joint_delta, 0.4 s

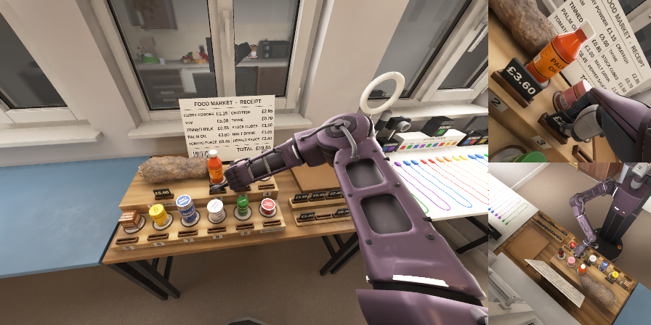R joints 103 18 -128 101 45 -66 101, 567 -60 132, 13 -19 -97, 99 -2 13, 0, tips 12 32 104, 20 44 106, 5 45 105, -9 35 47, -18 35 43. Torso joints 682. Base. Head -8 40. Camera 135 -13 612, 75 -10 -65, -13 -99 0

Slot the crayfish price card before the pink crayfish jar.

R498510502503496510502500t502514495i498492497m500493497r500500500l500500500 B500500500
